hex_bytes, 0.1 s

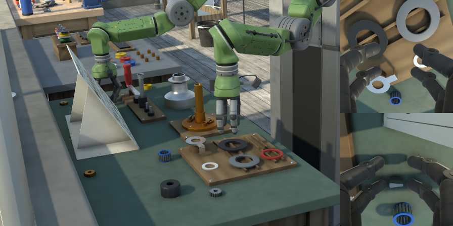R -288 665 2029, 0 100 0, -91 0 -40, 29, tips 18 -23 147, 18 22 147, -18 23 147, -18 -22 147. L 123 576 1451, 0 100 0, -21 0 -98, 42, tips 18 29 147, 18 -29 147, -18 -29 147, -18 29 147. Base. Camera 686, -3 34 94, 100 7 0

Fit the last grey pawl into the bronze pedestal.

800800800800800800D8080081A8008007DA8008007E680080081A800800800800800800800A98800800800800800800800800800800800800800800800
